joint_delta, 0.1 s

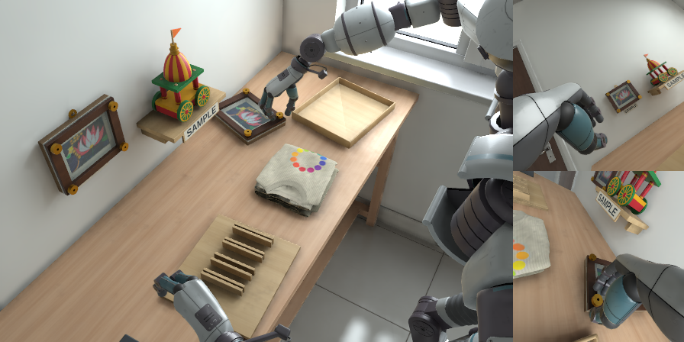R joints 105 58 -110 84 112 -31 -35, 769 -358 55, -1 0 -100, 70 72 0, 36, tips 21 30 153, 34 86 154, 9 86 154. L joints 123 113 -130 129 -81 -20 150, 533 471 248, 75 -15 -64, -63 13 -77, 24, tips 21 -35 153, 30 -80 155, 6 -80 155. Torso joints 489. Base. Camera 115 820 1112, 38 -60 -71, -85 -53 -1

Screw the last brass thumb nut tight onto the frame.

R416488627446555386304501t500500500i500500500m500501500 L500499498499499499501499t500500500m500500500 B500500500
